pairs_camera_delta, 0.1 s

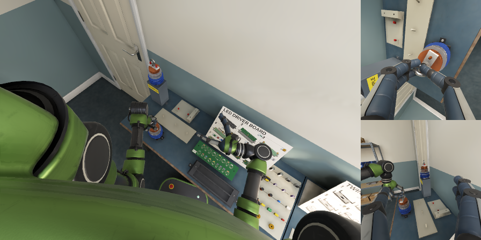R 140 26 694, -62 -69 36, 78 -55 29, 126, tips 0 -75 146, 12 74 147, -12 74 147. L -172 24 936, 25 6 97, -47 88 7, 0, tips 0 6 143, 12 -9 146, -12 -12 146. Camera 1025, 0 -46 -89

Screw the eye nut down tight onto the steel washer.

R: position x=+0 y=+0 z=+0 thumb thumb_x=+0 thumb_y=+0 thumb_z=+0 index index_x=+0 index_y=+0 index_z=+0 middle middle_x=+0 middle_y=+0 middle_z=+0 | L: position x=+0 y=+1 z=+1 rotation rx=-0.6 ry=+1.2 rz=+3.3 thumb thumb_x=+0 thumb_y=+1 thumb_z=+0 index index_x=+0 index_y=+1 index_z=+0 middle middle_x=+0 middle_y=+4 middle_z=-1
